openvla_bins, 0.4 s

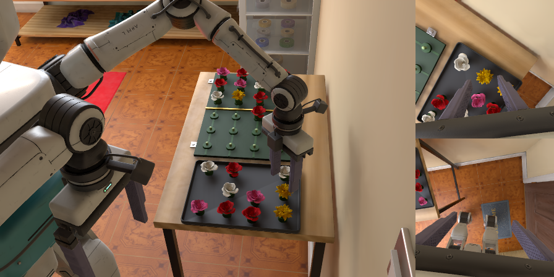R -147 175 713, 7 75 66, -44 62 -65, 128. L 191 99 1100, 7 75 66, 52 53 -67, 60. Base. Camera 889, -7 -75 -66

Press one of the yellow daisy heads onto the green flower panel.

128 128 128 128 128 128 255 128 133 132 128 128 128 119 128 128 128
